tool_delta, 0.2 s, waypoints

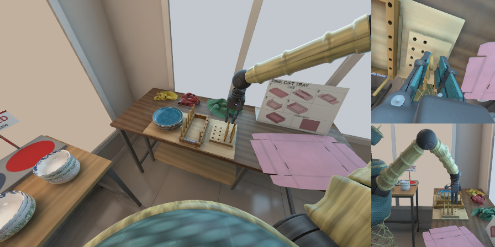R 259 469 545, 1 100 0, 94 -1 -35, 22. Base. Head -11 43. Camera 610, 0 68 73, 100 0 0

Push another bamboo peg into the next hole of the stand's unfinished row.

R499500520500501500500 B500500500
